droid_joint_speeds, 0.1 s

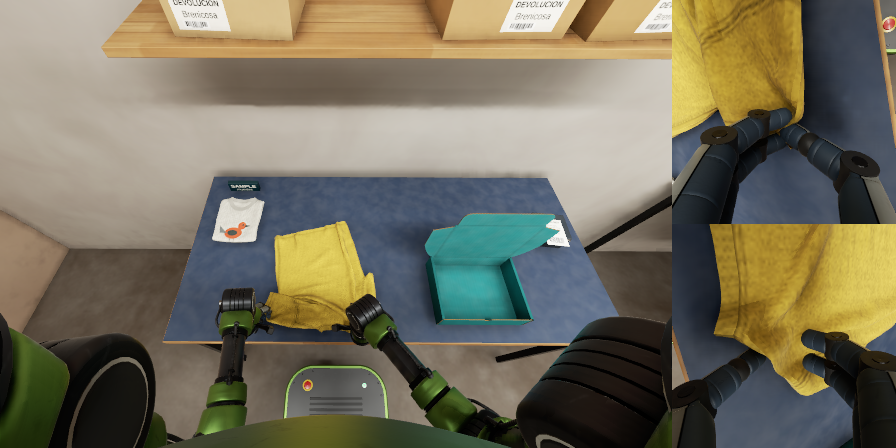R joints -36 -18 98 6 -89 31, 327 -67 34, 48 4 -88, 88 7 48, 30, tips 0 -24 145, 12 23 147, -12 23 147. L joints 7 -21 100 -8 -93 -32, 333 239 31, 37 -18 -91, -83 39 -41, 0, tips 0 5 143, 12 -2 146, -12 -3 146. Torso joints 789. Base. Head 0 58. Camera 101 1 980, 53 0 -85, 0 -100 0

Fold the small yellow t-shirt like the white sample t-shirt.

[0.08, -0.18, 0.20, 0.03, -0.01, 0.18, 0.76, 0.000, 0.000, 0.000, 0.000, 0.000, 0.000, 0.000, 0.000, 0.000, 0.00, 0.00, 0.00, 0.00, 0.00, 0.00, 1.00, 0.000, 0.000, 0.000, 0.000, 0.000, 0.000, 0.000, 0.000, 0.000, 0.000, 0.000, 0.000, 0.00, 0.00, 0.00]
